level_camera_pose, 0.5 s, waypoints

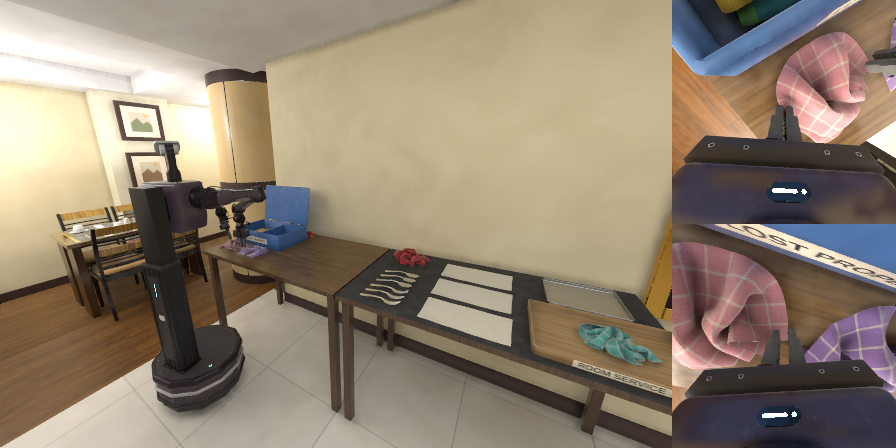R -703 631 1770, 0 100 3, 97 0 -24, 11. L -845 605 1891, 26 96 -12, 35 -21 -91, 2. Base. Camera 656, -1 26 96, 100 3 0
R324658692500600503597500476011 L289651723526596488535479409002 B500500500

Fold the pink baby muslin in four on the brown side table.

R324657692500600503597500476032 L289651723526596488535479409000
